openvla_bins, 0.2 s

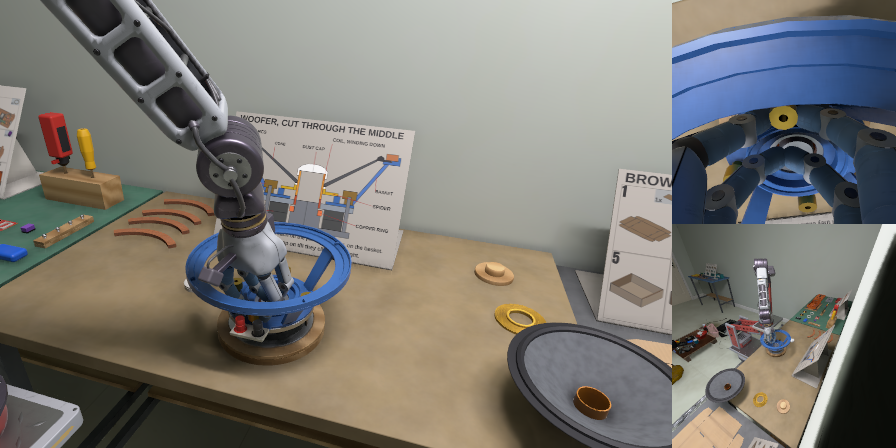R -114 121 654, 4 80 60, -90 -23 38, 14, tips 18 -15 146, 18 15 145, -18 5 146, -18 -5 146. Base. Camera 488, 5 -89 -45

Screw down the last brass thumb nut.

128 127 128 129 121 124 28 128 119 131 128 139 133 128 139 134 128 117 134 128 128 128
